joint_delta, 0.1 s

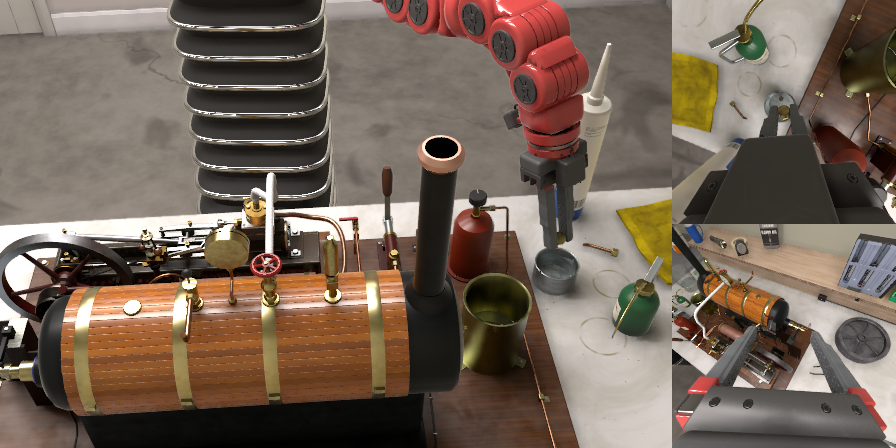R joints 64 25 -32 14 20 -33 156, 749 -205 1316, 60 50 -62, 54 -83 -16, 80. L joints 47 18 -9 14 -12 -32 -2, 629 534 999, 23 18 -96, 55 -83 -2, 16. Torso joints 843. Camera 1370 286 1782, -69 -5 -72, -5 100 -3

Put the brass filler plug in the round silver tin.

R500500500500501500500500 L522495504491528519472484
